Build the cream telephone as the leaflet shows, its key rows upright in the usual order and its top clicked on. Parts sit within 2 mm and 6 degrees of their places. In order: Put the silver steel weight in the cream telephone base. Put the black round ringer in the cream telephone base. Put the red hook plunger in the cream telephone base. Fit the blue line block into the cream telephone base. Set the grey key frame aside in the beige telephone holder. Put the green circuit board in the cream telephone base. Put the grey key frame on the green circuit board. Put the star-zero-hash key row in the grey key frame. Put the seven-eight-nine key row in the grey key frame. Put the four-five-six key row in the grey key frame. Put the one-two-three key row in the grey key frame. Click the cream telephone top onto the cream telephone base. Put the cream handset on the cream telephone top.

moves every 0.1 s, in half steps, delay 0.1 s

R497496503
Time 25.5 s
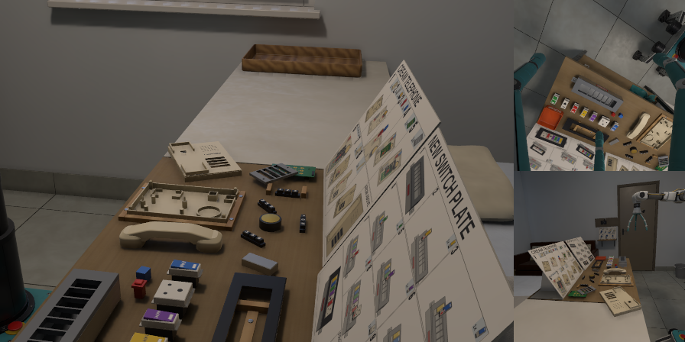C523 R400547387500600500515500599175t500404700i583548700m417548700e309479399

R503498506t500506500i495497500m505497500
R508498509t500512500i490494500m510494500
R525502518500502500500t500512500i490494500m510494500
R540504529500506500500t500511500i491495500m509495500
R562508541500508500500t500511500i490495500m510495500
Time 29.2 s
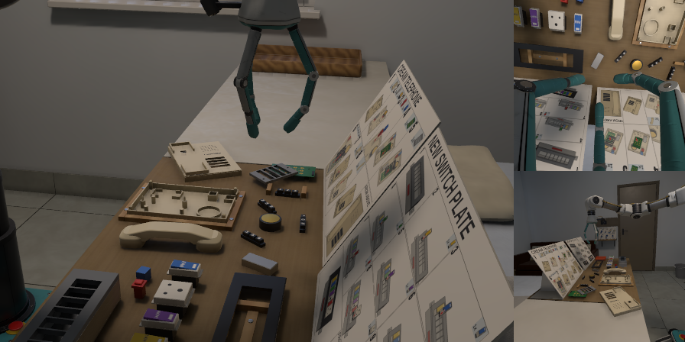C523 R503565450500600500554500584051t500468699i528516700m472516700e413508435

R498500504
R498508504e504514504
R497522503e504534507
R497538503e505554509
R497550503e504568510
R497556503e505572509
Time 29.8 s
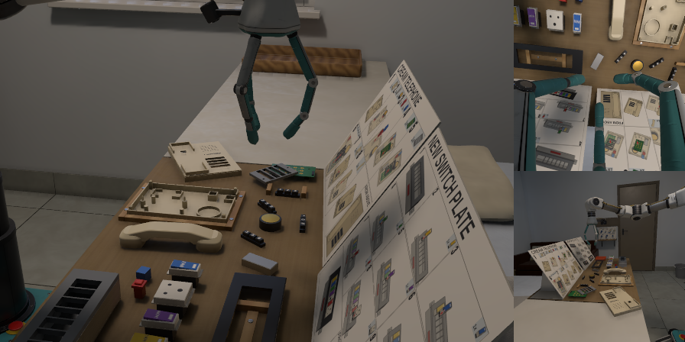C523 R503568451500600500554500584051t500468699i528516700m472516700e413513436

R497554503e505570509
R497548503e505562506
R499542501e507556505
R497544503499500501500e507554502
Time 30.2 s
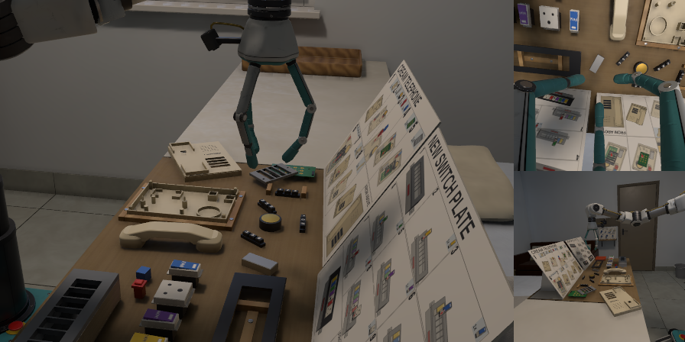C523 R503577451500600500554500584051t500468699i528516700m472516700e414524437

R497552503e507562502
R497554503e507568502
R499552501e506568500
R497552503e506568500
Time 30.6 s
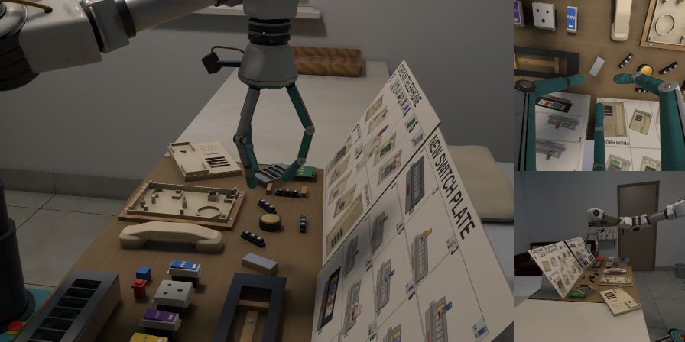C523 R503586451499600500554501584051t500468699i528516700m472516700e414535437

R497548503e507564499
R497550503e507564499
R499548501e509562498
R499548501e507564496
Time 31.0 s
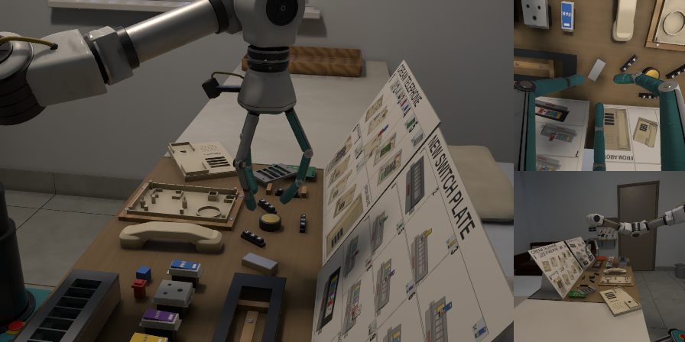C523 R503595451499600500554501584051t500468699i528516700m472516700e415546436

R499548501e507566496
R499548501e509568498
R497546503e509568498
R497544503e510566496
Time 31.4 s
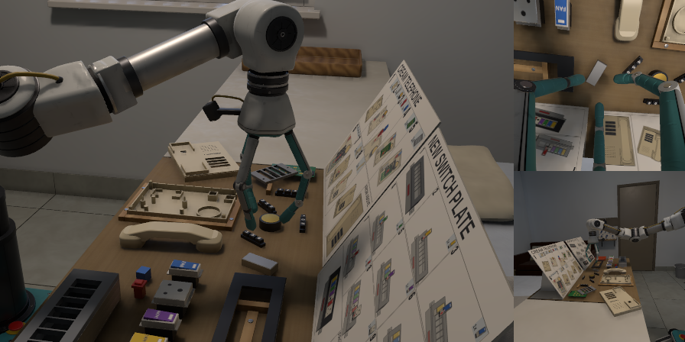C523 R503604451500600500554500584051t500468699i528516700m472516700e416557436

R497534503e512564495
R499522501e510552496
Re508532500
R497498503
